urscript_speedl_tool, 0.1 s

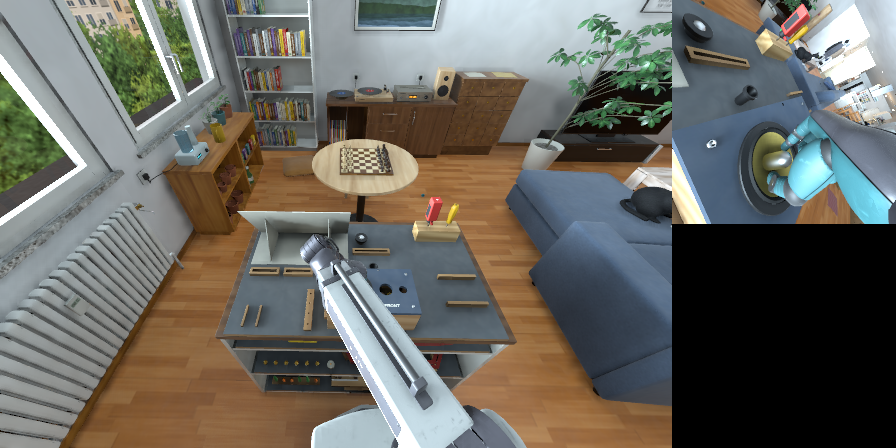R 63 725 460, 11 96 -24, 93 -1 36, 16, tips 16 23 121, 15 75 123, 7 34 75, -8 29 69, -18 32 60. Base. Camera 879, 0 69 73, 100 0 0

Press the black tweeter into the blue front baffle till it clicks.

speedl(in_tool([-0.004, -0.001, -0.022, 0.00, 0.00, 0.00]), a=5)
rq_move(196)
set_thumb([0.000, -0.016, 0.002])
set_index([0.000, 0.028, 0.010])
set_middle([0.008, -0.003, -0.015])
set_ring([0.000, 0.000, 0.000])
set_little([0.000, 0.000, 0.000])
set_base([0.000, 0.000, 0.00])
